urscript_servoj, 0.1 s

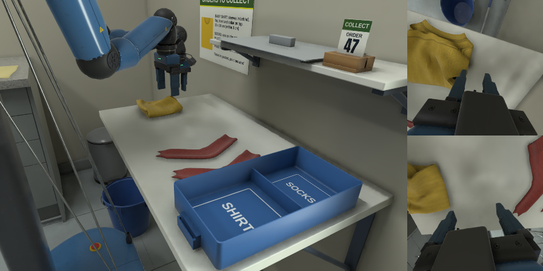R joints -38 13 95 0 -109 31, 418 51 967, 0 -1 -100, 12 -99 1, 89. L joints 5 18 75 0 -94 91, 546 255 896, -1 0 -100, 99 10 -1, 38. Torso joints 806. Base. Camera 73 -860 1257, 43 79 -44, 88 -47 1
servoj([-0.6714, 0.2270, 1.6649, -0.0071, -1.8963, 0.5448]) # right
rq_move(12) # right
servoj([0.0826, 0.3225, 1.3062, -0.0028, -1.6364, 1.5901]) # left
rq_move(152) # left
set_torso([0.806])
set_base([0.000, 0.000, 0.0000])

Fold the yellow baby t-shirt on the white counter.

servoj([0.0866, 0.2730, 1.3671, -0.0033, -1.6480, 1.5249]) # left
set_base([0.000, 0.000, -0.0002])
